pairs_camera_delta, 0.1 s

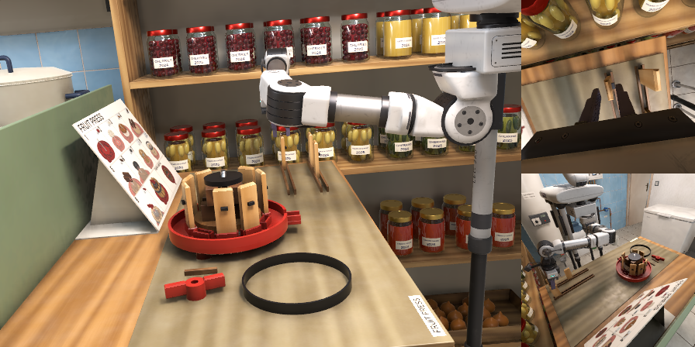R 62 -125 1545, 7 86 51, 100 -9 1, 28. Base. Camera 432, -8 -96 -27

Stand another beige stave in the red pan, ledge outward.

position x=+1 y=+11 z=+3 | base forward=+0 left=+0 turn_left=+0.0
